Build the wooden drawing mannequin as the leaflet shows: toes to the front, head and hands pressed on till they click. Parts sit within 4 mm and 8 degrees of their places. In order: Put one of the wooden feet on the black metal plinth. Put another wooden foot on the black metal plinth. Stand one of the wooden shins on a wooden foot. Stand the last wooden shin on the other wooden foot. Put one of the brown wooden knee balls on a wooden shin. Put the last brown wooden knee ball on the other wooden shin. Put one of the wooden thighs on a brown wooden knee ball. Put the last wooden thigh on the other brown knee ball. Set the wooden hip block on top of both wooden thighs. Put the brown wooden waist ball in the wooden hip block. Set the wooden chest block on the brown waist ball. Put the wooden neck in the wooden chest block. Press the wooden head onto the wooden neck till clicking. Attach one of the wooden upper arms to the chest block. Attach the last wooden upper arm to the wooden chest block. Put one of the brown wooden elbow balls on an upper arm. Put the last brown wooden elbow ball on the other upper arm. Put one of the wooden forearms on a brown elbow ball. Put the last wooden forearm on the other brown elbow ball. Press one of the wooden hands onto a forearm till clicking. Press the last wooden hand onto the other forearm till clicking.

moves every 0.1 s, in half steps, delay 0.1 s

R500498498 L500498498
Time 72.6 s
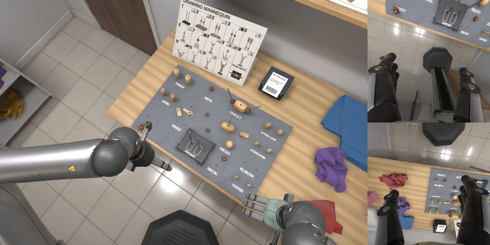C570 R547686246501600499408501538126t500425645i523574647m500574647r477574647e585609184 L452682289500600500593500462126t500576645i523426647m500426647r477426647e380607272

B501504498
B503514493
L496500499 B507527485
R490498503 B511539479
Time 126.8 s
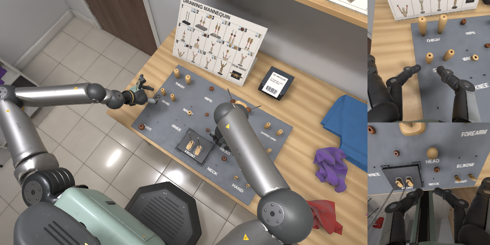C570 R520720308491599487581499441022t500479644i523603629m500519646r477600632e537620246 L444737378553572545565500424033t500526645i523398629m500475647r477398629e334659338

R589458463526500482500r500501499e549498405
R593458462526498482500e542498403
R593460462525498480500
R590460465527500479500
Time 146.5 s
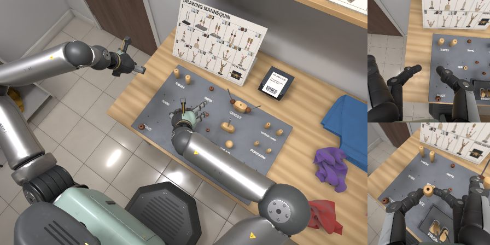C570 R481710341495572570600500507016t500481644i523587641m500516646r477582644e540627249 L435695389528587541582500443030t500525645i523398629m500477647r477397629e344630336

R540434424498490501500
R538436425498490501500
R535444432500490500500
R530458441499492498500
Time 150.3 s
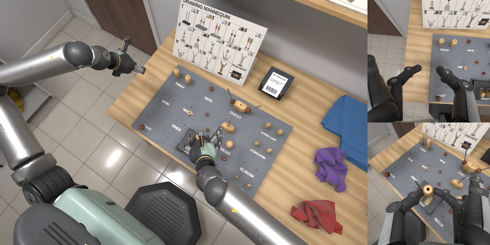C570 R494709311489572569598497518016t500481644i523587641m500515646r477582644e558632218 L435695389528586541582500443030t500525645i523398629m500477647r477397629e344630336

R501568497e513548523
R501570497e514552520
R501570497e511554519
R501566497
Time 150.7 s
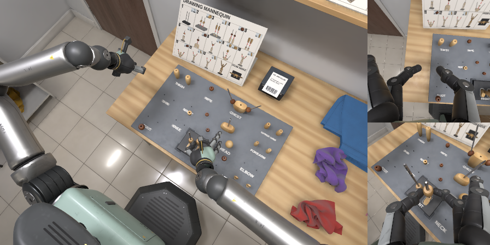C570 R494725311489572569598497518016t500481644i523587641m500515646r477582644e560642223 L435695389528586541582500443030t500525645i523398629m500477647r477397629e344630336

R502554496
R502540496
R499528496
R501518497
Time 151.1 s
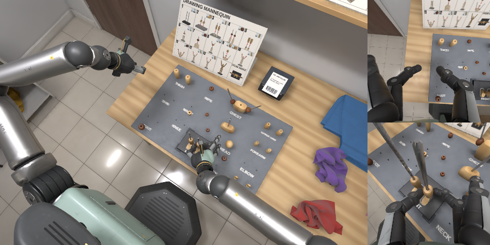C570 R494736311489572569598497518016t500481644i523587641m500515646r477582644e562651224 L435695389528586541582500443030t500525645i523398629m500477647r477397629e344630336

R501508497
hold
Rt500513495m500484494
hold
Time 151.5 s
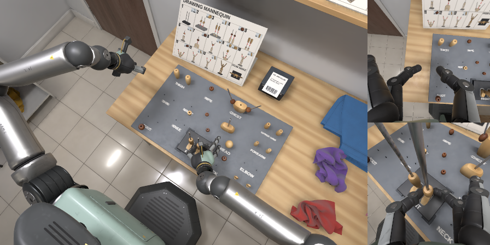C570 R494738310489572569598498518016t500481644i523587641m500515646r477582644e562652224 L435695389528586541582500443030t500525645i523398629m500477647r477397629e344630336

Rt500510497m500488496
Rt500503499m500496499
Rt500499500m500500499
Rm500500499
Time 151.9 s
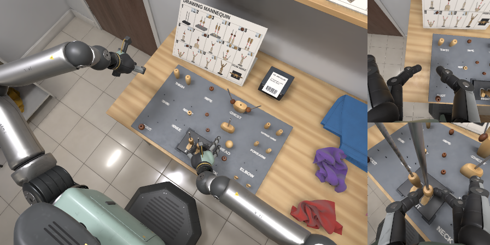C570 R494738310489572569598498518018t500481644i523587641m500516646r477582644e562652224 L435695389528586541582500443030t500525645i523398629m500477647r477397629e344630336

Rt500499500m500501500
Rt500499500m500501500
Rt500497500m500503500
Rt500496500m500503500
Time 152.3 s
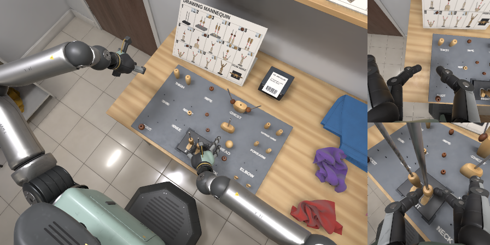C570 R494738310489572569598498518021t500479645i523587641m500518646r477582644e562652224 L435695389528586541582500443030t500525645i523398629m500477647r477397629e344630336

hold
Rt500499500i500507495m500503500r500510494
Rt500499500i500508494m500503500r500515490
Ri500508494r500515490
Ri500509493r500510492
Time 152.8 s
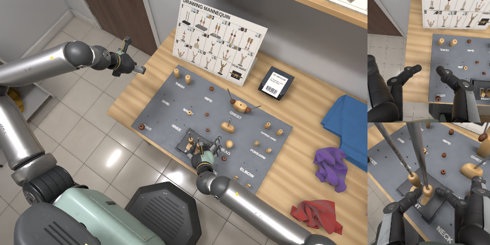C570 R494738310489572569598498518028t500476645i523593637m500522646r477591638e562652224 L435695389528586541582500443030t500525645i523398629m500477647r477397629e344630336

Ri500508493r500508494
R501498497r500505495
R502498489r500504496
R503498476500502500500i500502498
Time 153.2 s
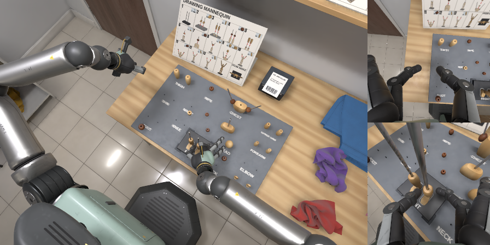C570 R494738310489572569598498518029t500475645i523601630m500523646r477601631e562652223 L435695389528586541582500443030t500525645i523398629m500477647r477397629e344630336

R504500463503508501500r500502499
R504504461504514499500
R500508476504524499500e492502530
R495508496503532501500e471484581
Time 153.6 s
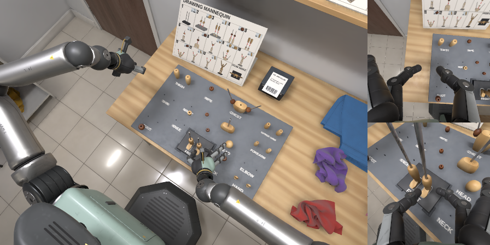C570 R496739303495570571600497510030t500475645i523602629m500523646r477603629e562653223 L435695389528586541582500443030t500525645i523398629m500477647r477397629e344630336

R490508507501532502500e456480608
R488506508500530500500e435474625
R489506505498528501500e417466633
R489504505498530501500
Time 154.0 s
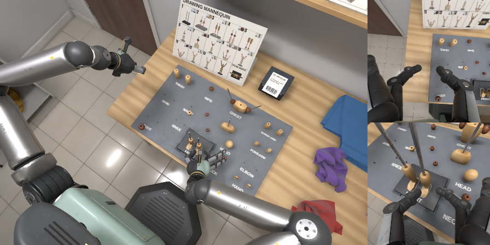C570 R494741304510570571599499487030t500475645i523602629m500523646r477603629e550648248 L435695389528587541582500443030t500525645i523398629m500477647r477397629e344630336

R491504504498530501500
R489504505497534499500e377472607
R489506505496536501500e367462589
R489504505498532501500e387460561
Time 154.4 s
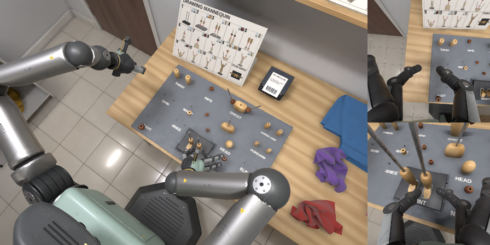C570 R492742306524571566594500465030t500475645i523602629m500523646r477603629e525641270 L435695389528587541582500443030t500525645i523398629m500477647r477397629e344630336

R492502503498524501500e419468534
R497500499497514499500e457482515
hold
R502500496
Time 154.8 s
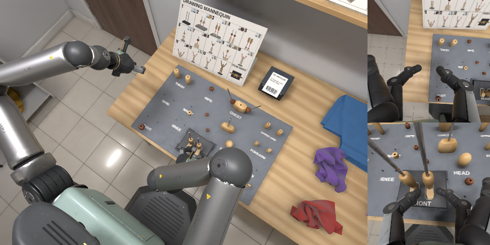C570 R491743307534572561588500452030t500475645i523602629m500523646r477603629e514637274 L435695389528586541582500443030t500525645i523398629m500477647r477397629e344630336

hold
Rt500501500
Rt500504500m500496500
hold
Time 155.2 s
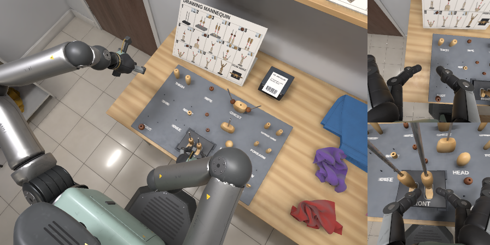C570 R491743307534572560588500452029t500476645i523602629m500523646r477603629e514637274 L435695389528586541582500443030t500525645i523398629m500477647r477397629e344630336

Rt500504500
Rt500504500m500496500
Rt500504500
Rt500502499m500497499
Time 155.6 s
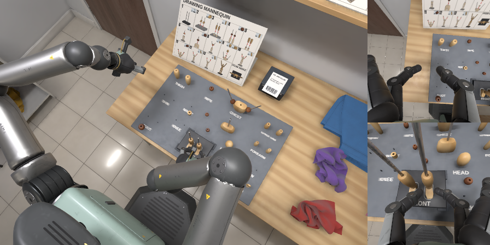C570 R491743307534572560588499452020t500480645i523602629m500518646r477603629e514637274 L435695389528586541582500443030t500525645i523398629m500477647r477397629e344630336

Rt500500501m500501500
Rt500500501m500500501
Rt500505499i500498502m500493498r500499501
Rt500501500i500501500m500501501r500499500
Rt500501500m500499500
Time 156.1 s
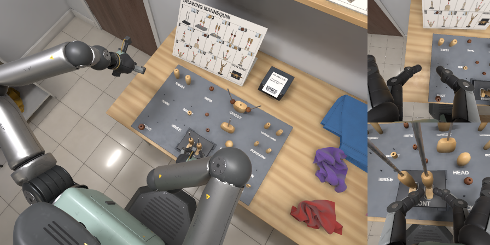C570 R491743307534572560588499452014t500483645i523602630m500514645r477603629e514637274 L435695389528586541582500443030t500525645i523398629m500477647r477397629e344630336

Rm500502501r500501499
Rr500504496
Rr500504496
Rr500504497
Rr500502498
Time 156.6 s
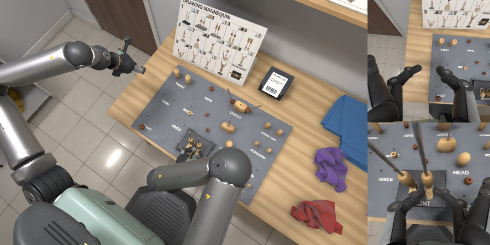C570 R491743307534572560588499452015t500483645i523603629m500516646r477600632e514637274 L435695389528586541582500443030t500525645i523398629m500477647r477397629e344630336

Rr500503497
Rr500501499
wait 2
R501500497
R499506496e491498504
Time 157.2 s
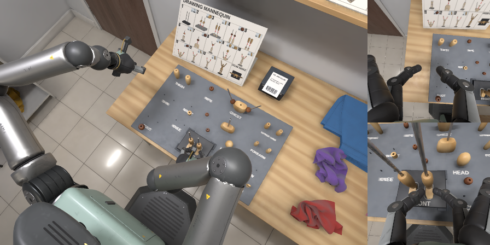C570 R491743307534572560588499452015t500483645i523603629m500516646r477603629e514637274 L435695389528586541582500443030t500525645i523398629m500477647r477397629e344630336

R499510496503500501500e483496507
R498510497e483498507
R501508497e488498504
R501510497e491500504
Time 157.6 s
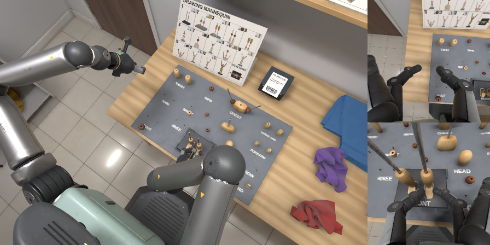C570 R491745306534572561588500452015t500483645i523603629m500516646r477603629e509636276 L435695389528586541582500443030t500525645i523398629m500477647r477397629e344630336

R499510496e498508504
R499510496e502512503
R501510497e502510503
R501510497
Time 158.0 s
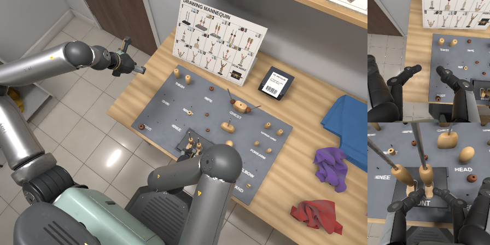C570 R491748306534572561588500452015t500483645i523603629m500516646r477603629e508638277 L435695389528586541582500443030t500525645i523398629m500477647r477397629e344630336

R501510497
R501510497
R501510497
R501498497
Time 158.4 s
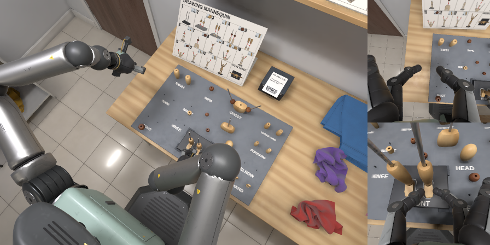C570 R491750306534572561588500452016t500482645i523603629m500517646r477603629e508639277 L435695389528586541582500443030t500525645i523398629m500477647r477397629e344630336

Rm500498500
R501496497
hold
Rt500501500m500498500
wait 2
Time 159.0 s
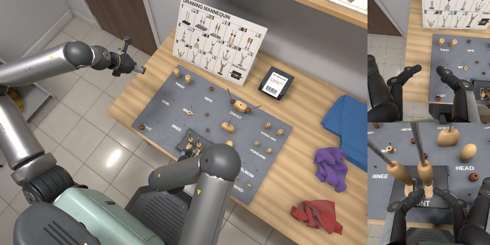C570 R491749306533572561588500452017t500482645i523603629m500516647r477603629e508639277 L435695389528586541582500443030t500525645i523398629m500477647r477397629e344630336

R499500498500506500500t500502499m500498499e483496504
R496500498500514500500m500497499e464492511
R494498499500516500500e461492510
R496498501500516500500e464492508
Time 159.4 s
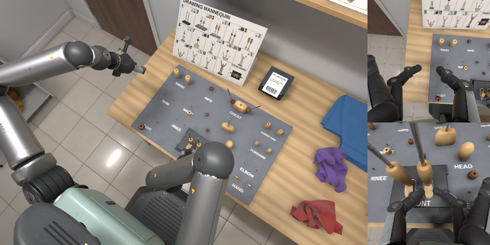C570 R491749306537572559584500446016t500483645i523603629m500516647r477603629e504638278 L435695389528586541582500443030t500525645i523398629m500477647r477397629e344630336

R497498499
R499498498500504500500
R501500497
hold
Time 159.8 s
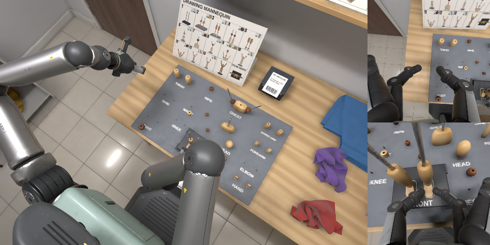C570 R490749307541572556581500441015t500483645i523603629m500515647r477603629e499637280 L435695389528586541582500443030t500525645i523398629m500477647r477397629e344630336

hold
hold
R501488497t500501500
R499476496
R494470487m500499500
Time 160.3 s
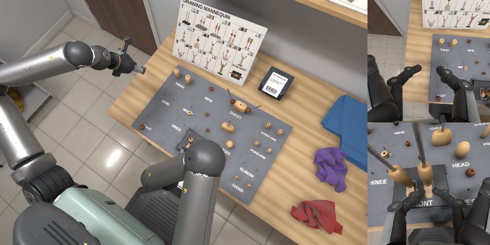C570 R490747307541572556581500441013t500484645i523603629m500514646r477603629e499635279 L435695389528587541582500443030t500525645i523398629m500477647r477397629e344630336

R485468479t500499500m500501500e472464490
R481468472m500502500e450454491
R478470469e458464492
R483476473e482484495
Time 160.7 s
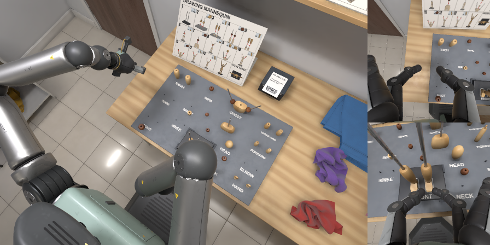C570 R487741302541572556581500441014t500483645i523603629m500515646r477603629e493629277 L435695389528586541582500443030t500525645i523398629m500477647r477397629e344630336

R488484479e500500500
R495490489
hold
hold
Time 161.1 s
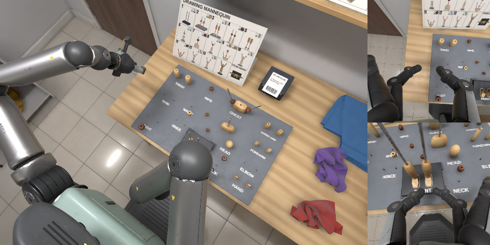C570 R485738299541572556581500441015t500483645i523603629m500516646r477603629e490627277 L435695389528587541582500443030t500525645i523398629m500477647r477397629e344630336

hold
hold
hold
R498500497
hold
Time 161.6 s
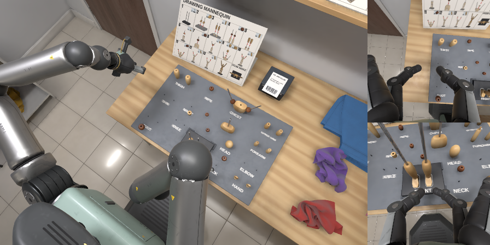C570 R485738299541572556581500441015t500483645i523603629m500516646r477603629e490627277 L435695389528586541582500443030t500525645i523398629m500477647r477397629e344630336

hold
hold
R511502498498494501500t500496500m500504500e520494494
R525504497497490502500t500492500m500508500e541486486
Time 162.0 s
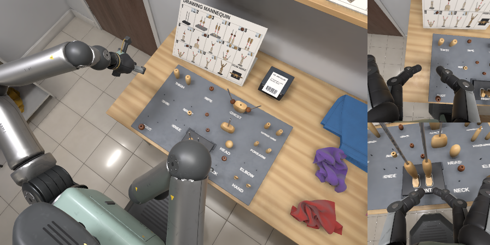C570 R485739299540572556582500442016t500482645i523603629m500516646r477603629e491626276 L434695389528586541582500443030t500525645i523398629m500477647r477397629e344630336

R545508498495482503500t500491500m500509500e588488473
R559514498492476506500e648498451
R567516498490474507500e683506420
R567514498490474507500e685514392
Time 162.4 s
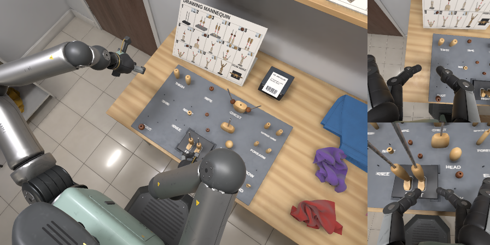C570 R496742299528577557590500456033t500474645i523603629m500525646r477603629e518625266 L435695389528586541582500443030t500525645i523398629m500477647r477397629e344630336

R565514496489474505500
R567514498488472504500
R565514499488470504500
R568514499489470505500e596552358
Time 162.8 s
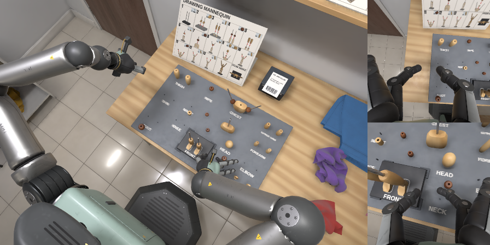C570 R510745299515583554597500474034t500473645i523603629m500525646r477603629e550632238 L435695389528586541582500443030t500525645i523398629m500477647r477397629e344630336

R568514499491470504500e576564370
R552510498492476503500e547552409
R534506496494484502500e522534451
R516502499497492499500e510516479
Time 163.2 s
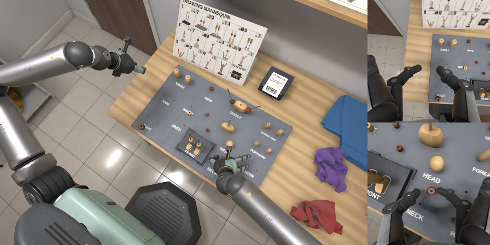C570 R521748299504586551600501491034t500473645i523603629m500525646r477603629e561642217 L435695389528586542582500443030t500525645i523398629m500477647r477397629e344630336

hold
hold
hold
hold
R498502497
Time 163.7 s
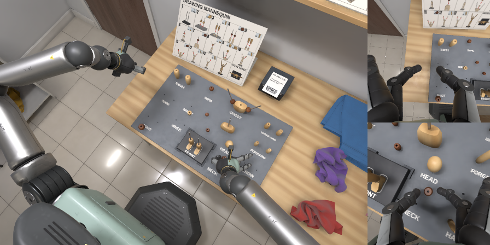C570 R522748300503586550600501492034t500473645i523603629m500525646r477603629e562643217 L435695389528587541582500443030t500525645i523398629m500477647r477397629e344630336

R496508498499500498500e501514509
R496510498e503522508
R499510498e504520502
R498510497500502500500e504518502
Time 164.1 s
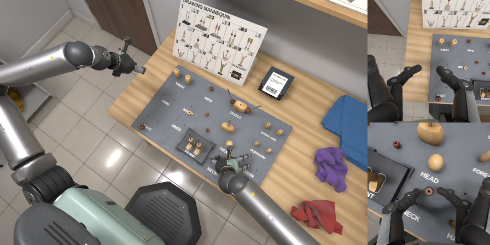C570 R522751299504587550600500492034t500473645i523603629m500525646r477603629e562646217 L435695389528587541582500443030t500525645i523398629m500477647r477397629e344630336

R498510497e504518499
R499510498e504520499
R499510498e502518503
R499510498e503516501
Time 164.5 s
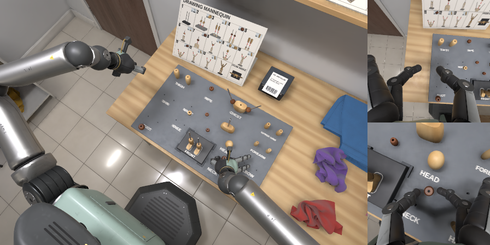C570 R521753299504587550600500491034t500473645i523603629m500525646r477603629e563650217 L435695389528586541582500443030t500525645i523398629m500477647r477397629e344630336

R501510497e503516498
R501510497e503518498
R502510499e503520498
R501498497e499500503
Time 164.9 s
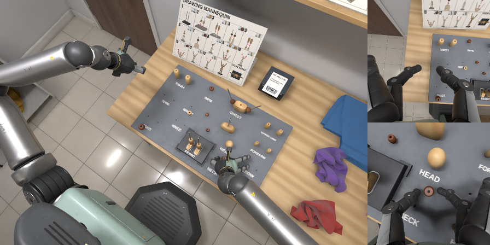C570 R521755299504587550600500492033t500474644i523603629m500525646r477603629e564653216 L435695389528586541582500443030t500525645i523398629m500477647r477397629e344631336

hold
hold
hold
hold
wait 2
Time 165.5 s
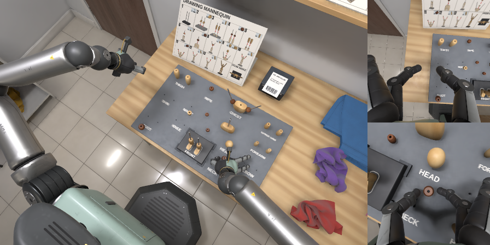C570 R521755299504587550600500491034t500473645i523603629m500525646r477603629e564652217 L435695389528586541582500443030t500525645i523398629m500477647r477397629e344630336

Rt500503500m500497500
Rt500504500m500496500
hold
Rt500504500m500496500
Rt500504500m500496500
Rt500504500m500496500
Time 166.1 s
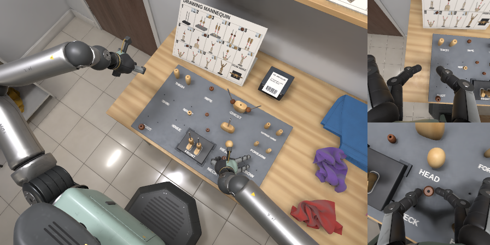C570 R521755299504587550600500491024t500478645i523603629m500520646r477603629e564652217 L435695389528586541582500443030t500525645i523398629m500477647r477397629e344630336

Rt500504500m500496500
Rt500504500m500496500
Rt500501500m500499500
Rt500504498i500498502m500492497r500497502
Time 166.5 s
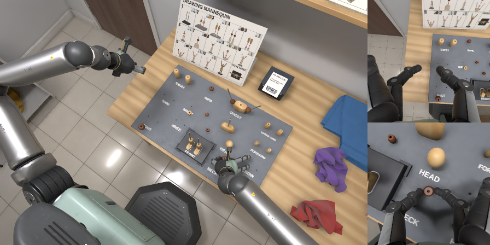C570 R521755299504587550600500491020t500480645i523603629m500518647r477603629e564652217 L435695389528586541582500443030t500525645i523398629m500477647r477397629e344630336

Rt500508497i500494505m500486495r500494505
Rt500511496m500483493r500494505
Ri500494505r500494505
Rt500511496i500494505r500494505
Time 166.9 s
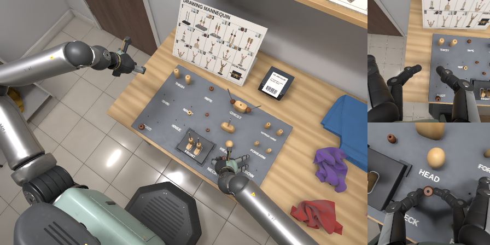C570 R521755299504587550600500491017t500481644i523597634m500516646r477597634e564652217 L435695389528586541582500443030t500525645i523398629m500477647r477397629e344630336

Ri500494505m500485494r500493505
Rt500507498i500493505m500491497r500493504
Rt500505499m500492498r500493504
Rt500507498m500490497r500493504
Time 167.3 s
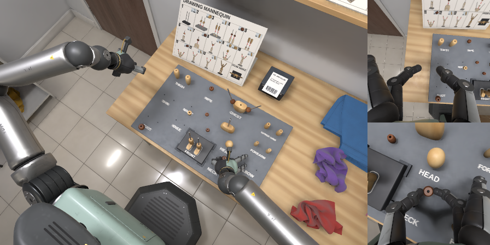C570 R521755299505587550600500491018t500481644i523590639m500516646r477590638e564652217 L435695389528586541582500443030t500525645i523398629m500477647r477397629e344630336

R499492498t500508497i500497502m500488495r500493504
R499482498t500510497i500497502m500485494r500493504e502502492
R496464501500498500500t500510496m500484493r500493504e503502486
R490446500r500493503
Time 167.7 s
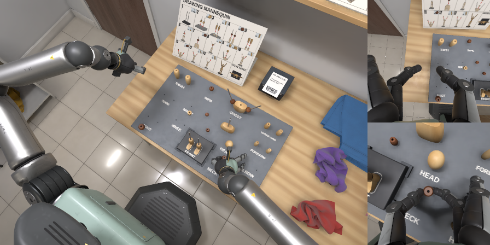C570 R521751299504587550600500492017t500481644i523587641m500516646r477583642e564652215 L435695389528587541582500443030t500525645i523398629m500477647r477397629e344631336

R478428503500494500500t500508498m500488496r500494503
R464418508500490500500t500505498m500492497
R454412510500486500500t500505499r500499500
R452408511500486500500t500506498i500501499m500491497
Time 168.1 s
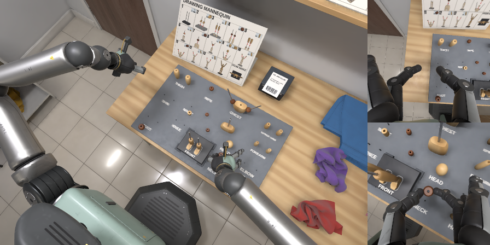C570 R514734301501587550600500499018t500481645i523586642m500517646r477578645e562643216 L435695389528586541582500443030t500525645i523398629m500477647r477397629e344631336

R454406510500486500500t500507498m500488496e478438510
R452408509500486500500t500508497i500499500e475438510
R452408509500486500500t500507498i500497502m500490497r500500501e476444507
R455410509500486500500t500505498i500496502m500492497r500501500e473450507
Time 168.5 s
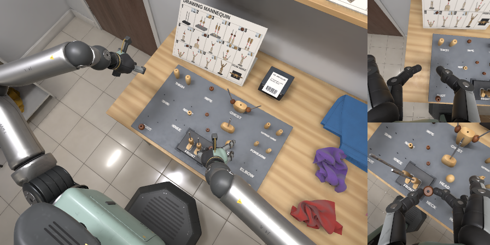C570 R504714303496587550600499509018t500481645i523586642m500516646r477578644e557629217 L435695389528587541582500443030t500525645i523398629m500477647r477397629e344630336

R458418510500488500500e475452503
R464432508498490501500i500499500
R473460504498492501500i500499500r500501499
R484492501i500498500
